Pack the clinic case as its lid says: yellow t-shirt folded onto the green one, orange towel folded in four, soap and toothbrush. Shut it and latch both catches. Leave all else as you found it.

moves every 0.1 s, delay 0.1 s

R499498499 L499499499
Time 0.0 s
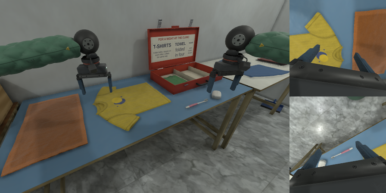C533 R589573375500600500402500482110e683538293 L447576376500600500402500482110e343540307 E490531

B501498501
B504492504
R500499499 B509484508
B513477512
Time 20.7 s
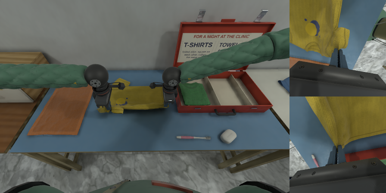C551 R532648355499600500499500600004e645538337 L457633340500600500500500400003e335564312 E500550

R501475507e498486499 L501469512e502484506
R501475507 L500470513e502483505
R501474507 L500470513
R501474508 L501470514
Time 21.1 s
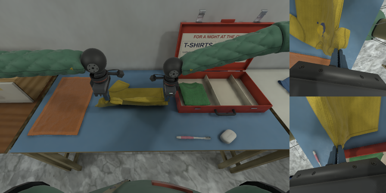C551 R532638358499600500499500600004e646531335 L456621346500600500500500400003e335557313 E500550

R500473509 L501470515
R500473509 L500470515
R501472509 L501469515
R501471508e497487498 L501469514
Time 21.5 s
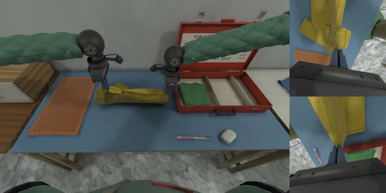C551 R532627362499600500499500600004e647526333 L456608353500600500500500400003e337551315 E500550

R501471508 L501468513
R501470508 L500468513e505486506
R501470508 L500468513e505486506
R500469508 L501467513e506488507
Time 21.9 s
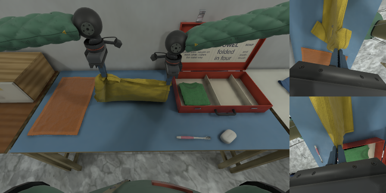C551 R533614366499600500499500600004e648519331 L456594359500600500500500400003e338545316 E500550

R500469507 L501466513e508488508
R501469507 L501467512e508489508
R501467508 L501466512e508489508
R501466508 L501465513e508488508
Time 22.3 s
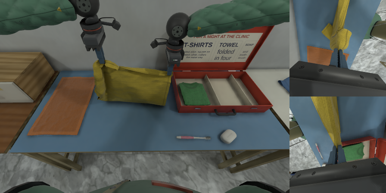C551 R533601370499600500499500600004e648513328 L456580366500600500500500400003e341538318 E500550

R500468507 L500467512e509488508
R501469507 L500468511e508488507
R501472506 L501471509
R500473505 L501473508
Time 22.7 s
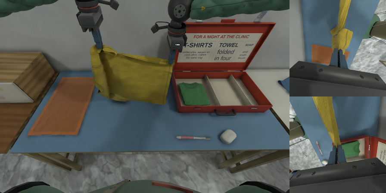C551 R533588374499600500499500600004e648508326 L456567371500600500500500400003e343533320 E500550

R500476505 L501476508
R501480504 L500479506
R501483503 L500482505
R501486501e494495502 L501486503
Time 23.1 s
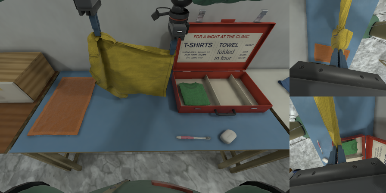C551 R532578376499600500499500600004e647505325 L456557375500600500500500400003e345529322 E500550

R500489501 L501490502
R500491501 L500492501
L500495500
hold
